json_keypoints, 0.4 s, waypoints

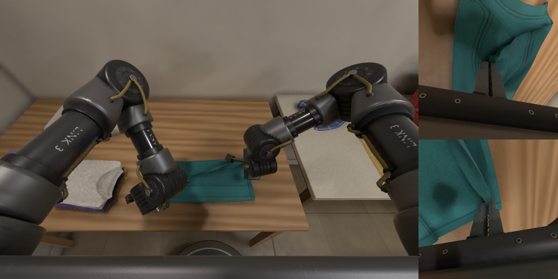R 481 -152 27, 50 0 -87, 87 0 50, 4. L 378 155 28, 46 0 -89, 89 1 46, 2. Base. Head 0 52. Camera 125 0 648, 61 0 -79, 0 -100 0
{"right": {"points": [421.5, -152.2, 130.8, 471.0, -152.0, 20.9, 491.9, -152.0, 32.9]}, "left": {"points": [322.3, 155.3, 134.4, 387.7, 155.1, 33.2, 368.0, 154.9, 22.8]}, "base": [0.0, 0.0, 0.000], "head": [0.000, 0.909]}

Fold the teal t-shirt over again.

{"right": {"points": [418.7, -152.2, 137.2, 452.6, -152.0, 18.7, 501.7, -152.0, 46.0]}, "left": {"points": [319.5, 156.0, 139.1, 397.7, 155.9, 44.0, 348.0, 155.5, 19.3]}, "head": [-0.001, 0.909]}
